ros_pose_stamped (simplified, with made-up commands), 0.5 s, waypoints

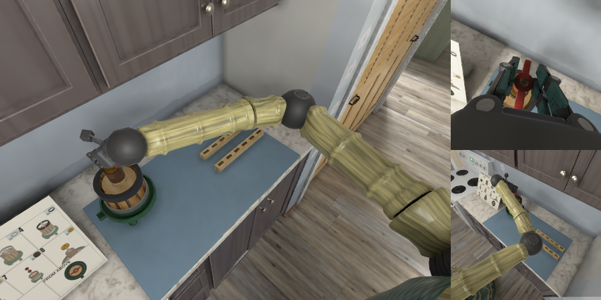R 918 89 325, 75 10 -66, 16 -99 3, 35. Base. Camera 336 187 923, 42 -46 -78, -74 -68 0
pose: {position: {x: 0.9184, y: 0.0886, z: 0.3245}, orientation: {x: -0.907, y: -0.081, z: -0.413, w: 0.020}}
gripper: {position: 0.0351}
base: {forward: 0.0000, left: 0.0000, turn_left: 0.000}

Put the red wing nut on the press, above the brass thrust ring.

pose: {position: {x: 0.9177, y: 0.0876, z: 0.3181}, orientation: {x: -0.907, y: -0.081, z: -0.414, w: 0.020}}
gripper: {position: 0.0252}
